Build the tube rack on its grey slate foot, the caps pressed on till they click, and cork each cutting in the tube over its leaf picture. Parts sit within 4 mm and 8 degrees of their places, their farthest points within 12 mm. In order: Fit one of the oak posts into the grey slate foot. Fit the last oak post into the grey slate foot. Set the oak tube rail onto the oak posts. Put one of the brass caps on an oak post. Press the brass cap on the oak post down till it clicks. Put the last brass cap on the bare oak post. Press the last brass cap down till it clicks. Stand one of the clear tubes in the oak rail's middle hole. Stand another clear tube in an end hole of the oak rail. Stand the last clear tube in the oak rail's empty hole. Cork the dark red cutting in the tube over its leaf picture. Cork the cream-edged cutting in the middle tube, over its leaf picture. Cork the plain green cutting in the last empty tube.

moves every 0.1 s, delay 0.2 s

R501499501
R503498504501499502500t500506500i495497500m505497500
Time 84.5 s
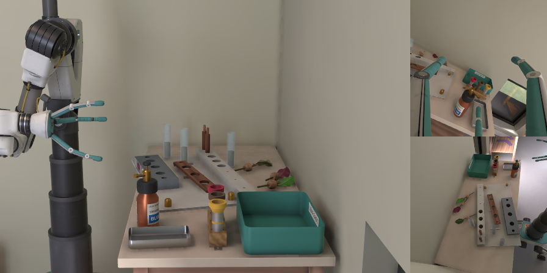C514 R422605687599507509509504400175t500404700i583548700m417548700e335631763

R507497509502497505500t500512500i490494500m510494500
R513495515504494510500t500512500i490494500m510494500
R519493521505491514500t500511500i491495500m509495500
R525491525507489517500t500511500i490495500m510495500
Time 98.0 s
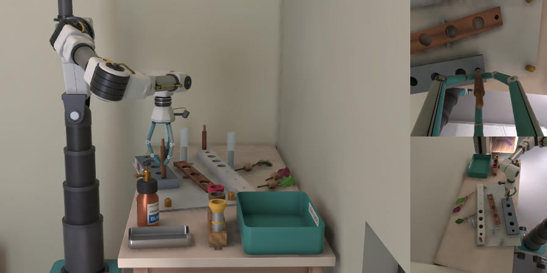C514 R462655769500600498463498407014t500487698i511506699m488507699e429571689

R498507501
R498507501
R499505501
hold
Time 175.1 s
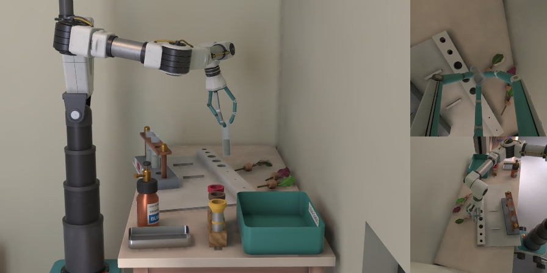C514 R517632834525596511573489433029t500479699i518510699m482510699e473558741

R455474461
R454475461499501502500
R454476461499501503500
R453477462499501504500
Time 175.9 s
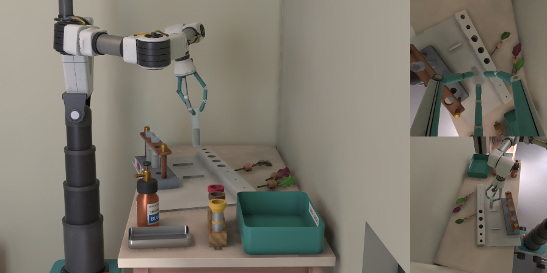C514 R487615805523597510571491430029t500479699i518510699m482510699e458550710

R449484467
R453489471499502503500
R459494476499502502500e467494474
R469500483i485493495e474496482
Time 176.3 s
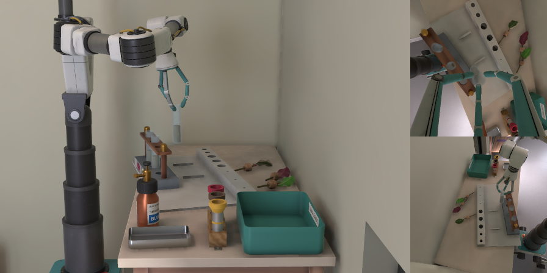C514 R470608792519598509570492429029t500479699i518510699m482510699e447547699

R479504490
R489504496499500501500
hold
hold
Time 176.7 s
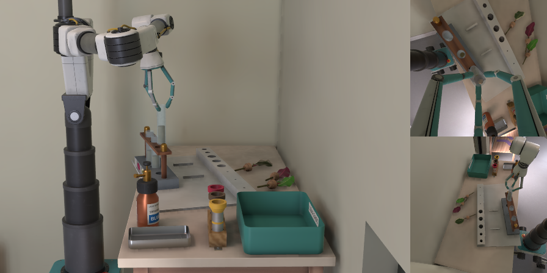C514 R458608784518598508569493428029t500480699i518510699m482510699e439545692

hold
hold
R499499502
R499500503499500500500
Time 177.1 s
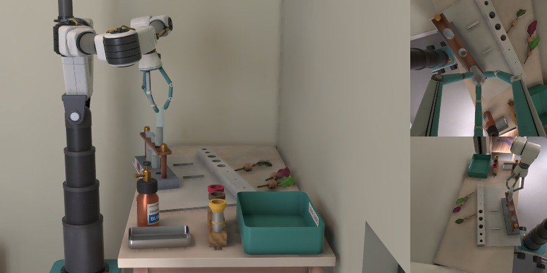C514 R457609783517598507569493428029t500480699i518510699m482510699e438546691

R499501504498500499500
R499502505497500499500
R499502505
R499503504
R499504502
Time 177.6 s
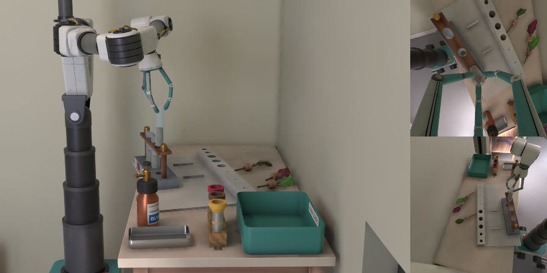C514 R457609784518598505569491428029t500480699i518510699m482510699e441546693

R498505501
R498505501
R499503502
R499501502
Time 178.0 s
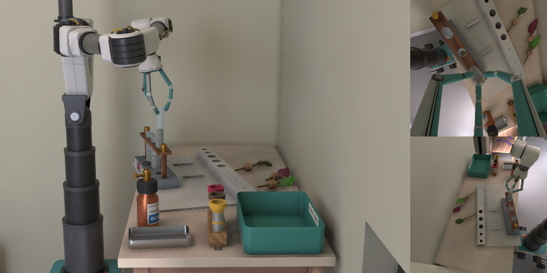C514 R457611784518598504569490428029t500480699i518510699m482510699e442546694

hold
hold
R499508501
R499517501
R499525501m516493495
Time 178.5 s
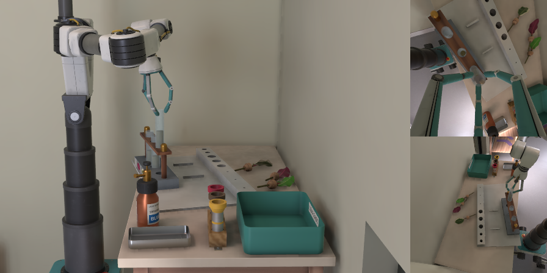C514 R457612785518598504569490428029t500480699i518510699m482510699e442547694

R499527501
R499529501
R498529501
R498530500
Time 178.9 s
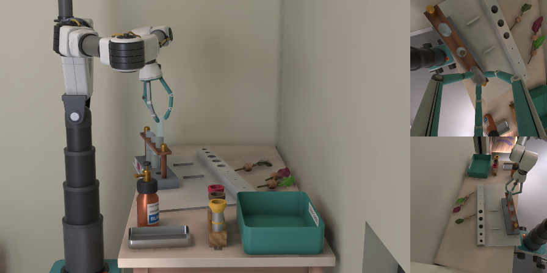C514 R457619784518598504569491428029t500480699i518510699m482511699e441551694

R499528500
R499524500
R499519501
R499514501
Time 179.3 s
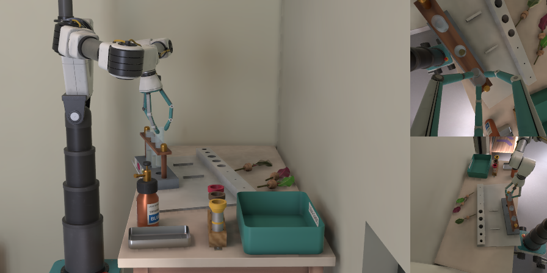C514 R457630784518598504569491428029t500480699i518510699m482511699e440556693

R499512502
R499511501e495501497
R499512501
R499512501i484493495
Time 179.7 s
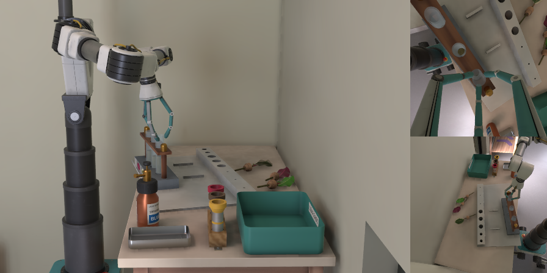C514 R457636784518598504569490428029t500480699i518510699m482511699e440559693

R499511501
R499507501
hold
hold
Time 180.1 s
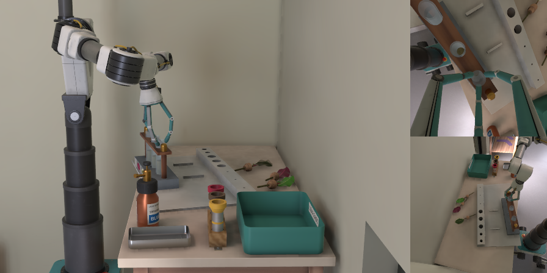C514 R457640784518598504569490428029t500480699i518511700m482511699e440560694

hold
Rt500504499i492497498m508496498
Rt500501500i500500501m500500501
R499498502t500499500i501500500m499500500
R499497502t500498500i501500500m499501500
R499495502t500497500i501501499m499501499
R499493501t500497500i502501500m498501500
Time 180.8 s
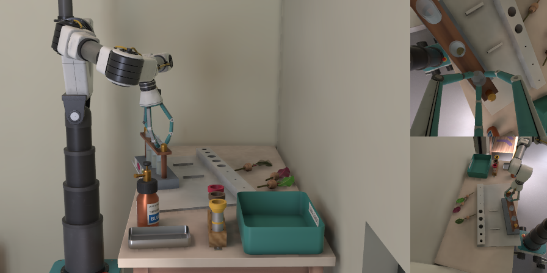C514 R457641784518598504569490428032t500479699i519512700m480512700e439560694

Rt500492500i507504499m493504499
Rt500491500i508504500m492504500
hold
hold
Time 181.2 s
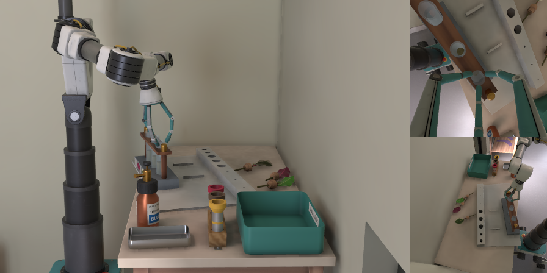C514 R457640784518598504569491428039t500474699i522513700m477513700e440560693

hold
R498488501
R501478502t500502500i499499500m502499500
R516476504500502496500t500503500i495497499m505497499
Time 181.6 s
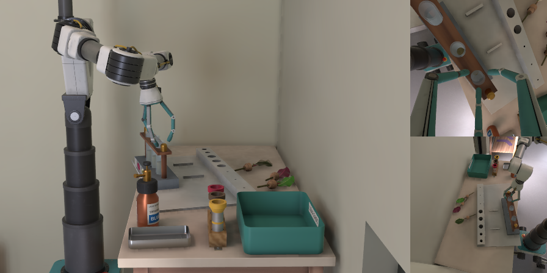C514 R457640784518598504569491428053t500467699i528516700m472516700e439560693

R534484506501505492500t500501500i499499500m502499500
R550498508502507491500
R558508508503508491500
R561515509503507493500i501501500e509506508
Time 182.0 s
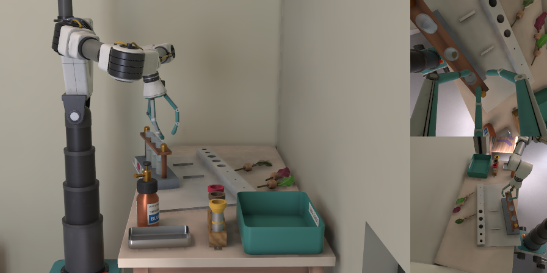C514 R464633785523597504566488426047t500469699i525514699m475515699e441557694

R562517509503508494500
R562518510503508495500t500501500
R562519510504509497500
R562518510503509498500
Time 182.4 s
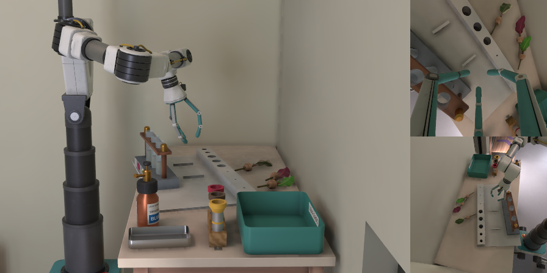C514 R486638788531595505558486419049t500469699i527515699m474515700e445559698

R562518511503510500500
R562518512502511501500
R562518512502512502500
R562517512502513502500
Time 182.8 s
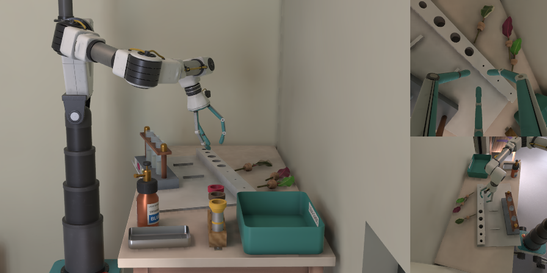C514 R508645792532595505548488413048t500470699i527515699m474515700e452563705

R562517512501514502500
R562518512500515502500
R562518513499517503500
R562518513498518503500
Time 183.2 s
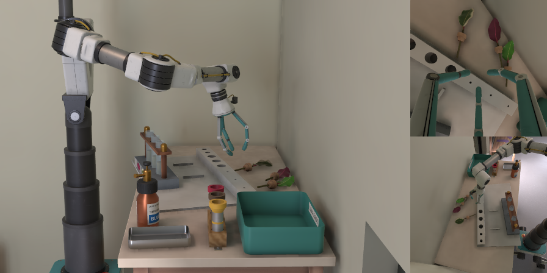C514 R530651796529596502534492406048t500470699i527515699m474515700e461568718

R561518513497519502500
R553518511496518501500
R542518508496517500500
R528516505497513500500
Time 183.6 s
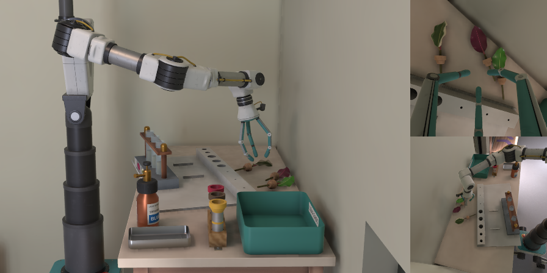C514 R551659800524597494514490401048t500470699i527515699m474515700e470571740

R517512502497509499500
R507507500498505499500
R502502500
hold
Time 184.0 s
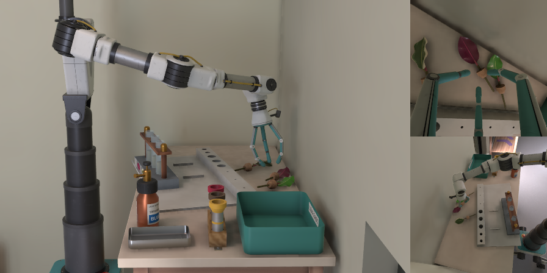C514 R561664801521597487499487401048t500470699i527515699m474515700e474572760

hold
hold
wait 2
R498498501
hold
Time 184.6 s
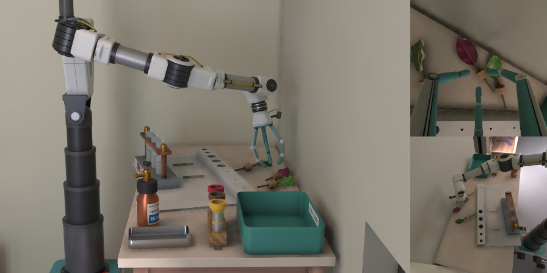C514 R562665801522597486498486401048t500470699i527515699m474515700e474572761

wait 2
R501507499
R503516498
R504524497500501500500
R505525498t500502500i498499500m503499500
R504522498t500504500i496498500m504497500
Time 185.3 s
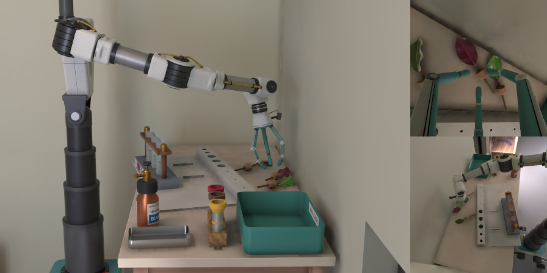C514 R562667801522597486498486401048t500470699i527515699m474515700e474573763

R503517499t500504500m504497500
R501509499t500504500i496498500m504497500
Rt500504500i496497500m505498500
Rt500504500i500499500m505498500
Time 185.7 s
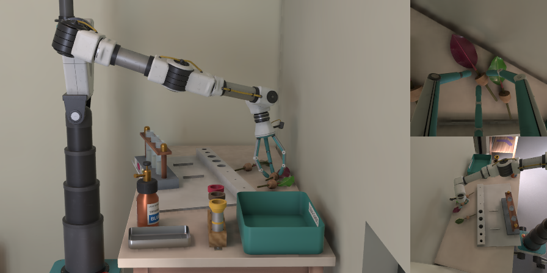C514 R564675800521597486497486401041t500473699i524514699m478513700e473577769

Rt500504501m501500500
Rt500504501m500501500
Rt500505500i499500500
Rt500506500
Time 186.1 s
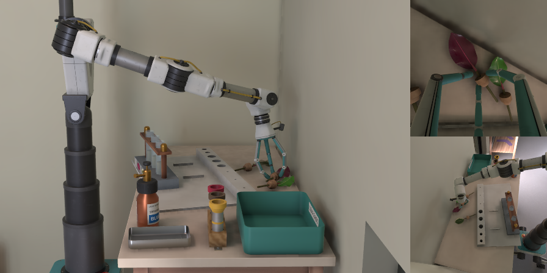C514 R564677799522597486497486401035t500478699i524513700m481511700e473577770

Rt500506500
Rt500505500
Rt500506500
Rt500506500
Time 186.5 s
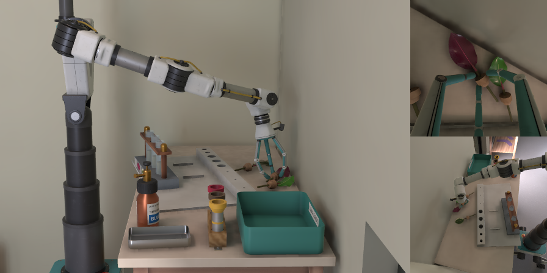C514 R564677799522597486497486401031t500485700i524514700m480512700e473577770

Rt500506500
Rt500506500
Rt500503499i495497499m504497499
Rt500503498i493496498m506495498
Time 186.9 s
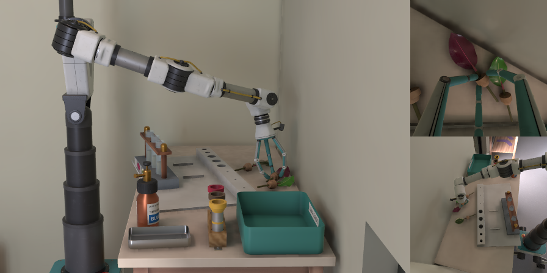C514 R564677799522597486497486401026t500493700i524514700m480512700e473577770

Ri493495498m507495498
Rt500504498
R498497501m506498498
R498488501501500500500
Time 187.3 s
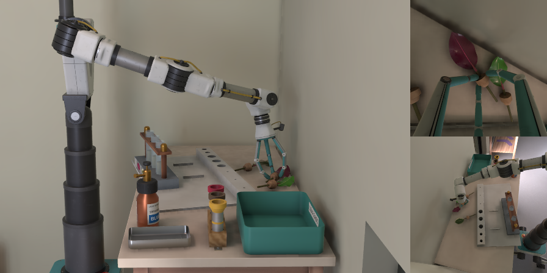C514 R564677799522597486497486401024t500494699i523513700m481511699e473577770

R496479501503499501500m506497498
R489471502508497502500
R479470504514495503500
R470470505519495504500
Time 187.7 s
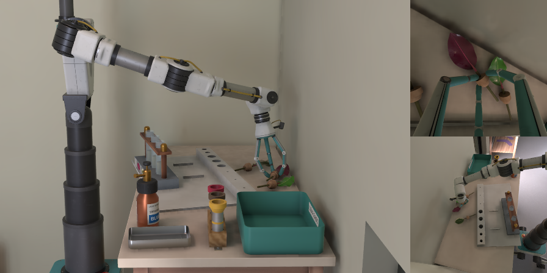C514 R564674800522597487497487401024t500494699i524513700m481511699e473576767

R463471506522494504500i492496498m507496498
R459472508523494504500t500505498i491496498
R456473509524494503500t500506498m508495498
R454472509524495502500i491495498
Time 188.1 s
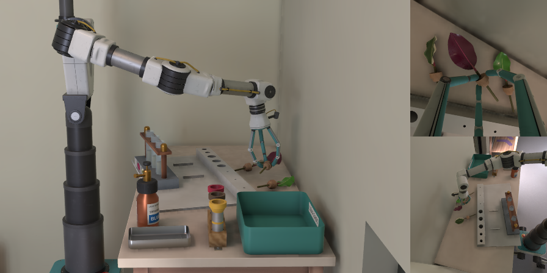C514 R556664802518598507503506400024t500494699i523513700m481511699e470576747

R452473509524496501500
R450473510524496500500t500505498i491494497m509496497
R448475510524496499500
R447475510524496498500
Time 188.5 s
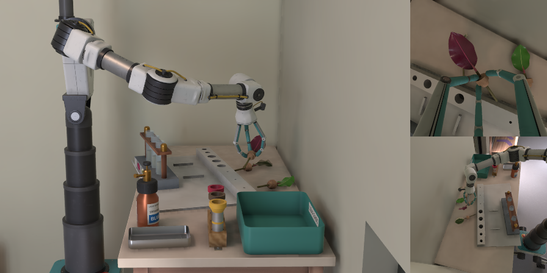C514 R540655806514593534509533406023t500494699i523513700m481511699e460581726

R445475510523496498500
R443474511523496497500
R442474511523496496500
R440475511524496495500
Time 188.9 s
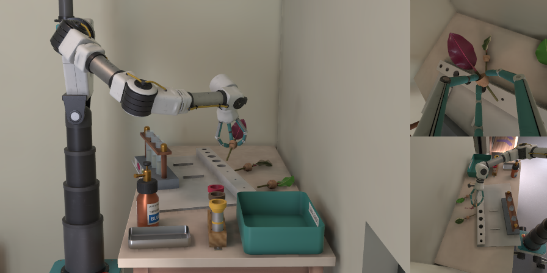C514 R522646811514580559513558419023t500494699i523512699m482511699e445587709

R439475511523496494500
R438476511523496493500
R438476511522496492500
R438477511522496492500
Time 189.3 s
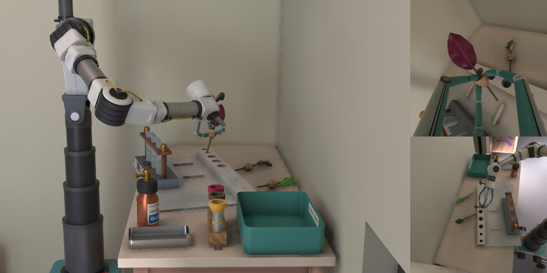C514 R502636815514560579520576438023t500494699i523512699m482511699e427591697

R437477511522495492500
R437478511522495492500
R437478511522494492500i491496498m508495498e437518499
R437480510521494492500e436520505
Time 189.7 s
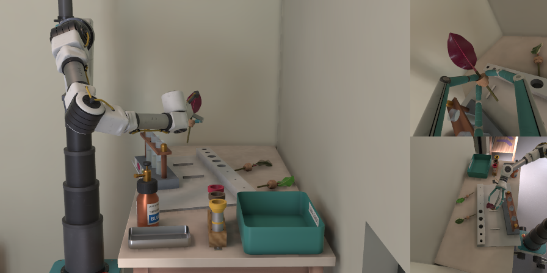C514 R481626819514537592530587461023t500494699i523512699m482511699e406595690

R438481509520494492500e438520510
R442486508519494492500t500505499i492496498m507496498e441520514
R450491507517495493500t500505498i491495497m508495497
R463499505513496495500i492495498m508496498
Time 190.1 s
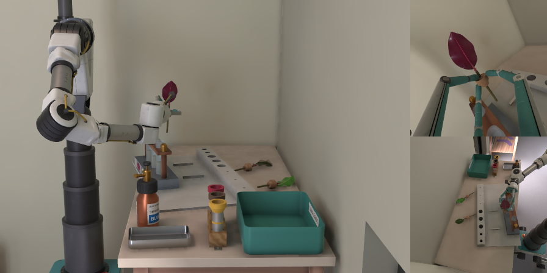C514 R459617822510511599539591485023t500494699i523513699m481511699e385602691

R475504504509497497500t500503499i494496499m506497499
R487506503i494496498
hold
hold
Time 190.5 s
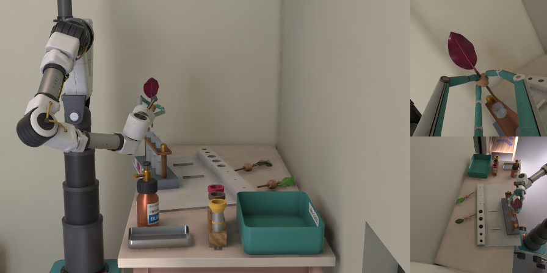C514 R444615823506494600546589503023t500494699i523513700m481511699e371607696

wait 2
R499499501
hold
R499500501498500500500
R499501502496500501500
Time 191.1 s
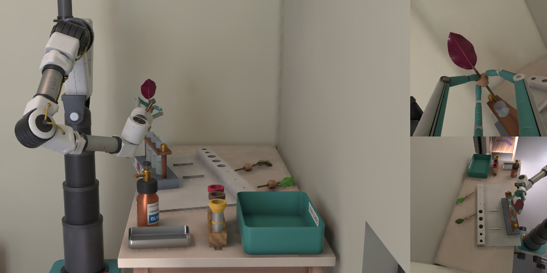C514 R443616823505492600546589505024t500493699i523512699m481510700e370608697

R499502502494500501500
R499503503494500501500
R499507503495500501500
R499514502496500500500
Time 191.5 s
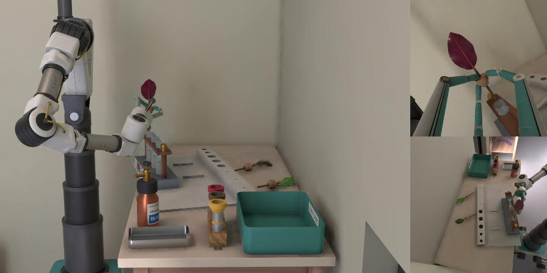C514 R443616823505496600545589502024t500493699i523512699m481510700e371606695

R499522502
R499528501
R499531502
R499531501
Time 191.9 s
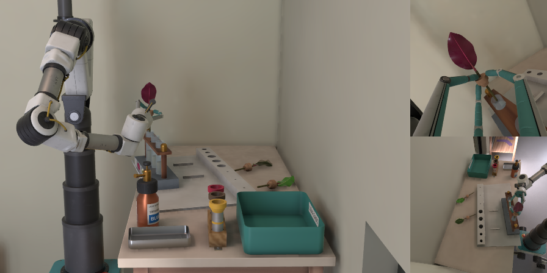C514 R443621824505501600545589497024t500493699i523512699m481510700e372606695

R499524502
R500517501
R500511501e501501501
R500509501
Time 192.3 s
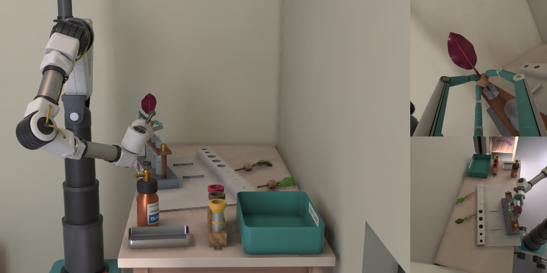C514 R442632824505501600545589497024t500493699i523512699m481510700e370610699

hold
Ri495497499m506499498
hold
Rt500507498i493497499m507500498
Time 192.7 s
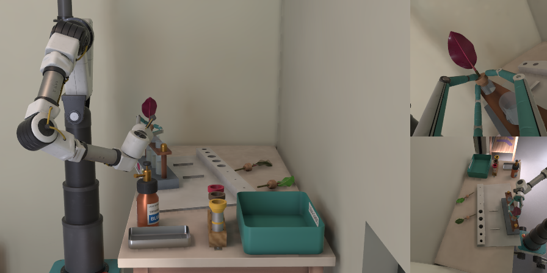C514 R442635824505501600545589497024t500492700i523511699m481508700e370611700

Ri492496498m508500498
Rt500505498i494497498m506500498
R500499501t500502499i498499499m502500499
R500498501t500499500i501501500m499500500
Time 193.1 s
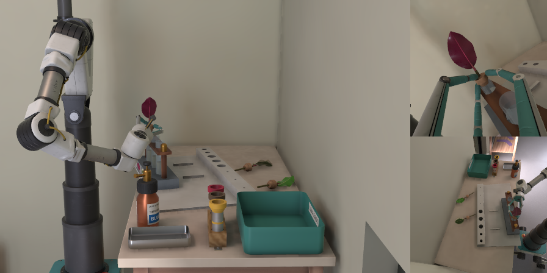C514 R442635824505501600545589497023t500492700i523511699m482508699e370611700

Rt500499500i501501500m499501500
Rt500498500i502501500m498501500
Rt500497500i502501500m498502500
Rt500493500i505503500m495504500
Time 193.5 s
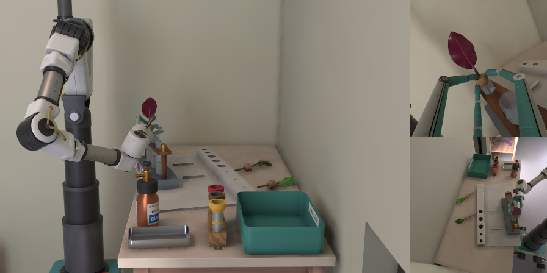C514 R443635824505501600545589497026t500491700i525512699m480508699e370611699

Rt500483500i509506500m489509501
Rt500483500i508506500m487511501
Ri503504500m487512501
Ri499501500m498502500
